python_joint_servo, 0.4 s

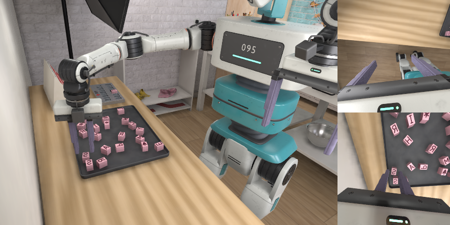R joints 81 30 -83 61 -98 89 148, 594 -242 54, 0 0 -100, -89 46 0, 34. L joints 105 63 -71 132 118 -109 77, 290 241 255, 0 0 -100, 4 -100 0, 128. Torso joints 387. Base. Camera 810 375 530, -60 -64 -48, -75 66 6
right.servo_j([1.420, 0.521, -1.448, 1.064, -1.708, 1.549, 2.581])
right.gripper.move(0.034)
left.servo_j([1.833, 1.097, -1.235, 2.309, 2.061, -1.895, 1.350])
left.gripper.move(0.128)
torso.move(0.387)
base.move(0.000, 0.000, 0.000)

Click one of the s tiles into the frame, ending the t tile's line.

right.servo_j([1.417, 0.517, -1.449, 1.055, -1.709, 1.545, 2.577])
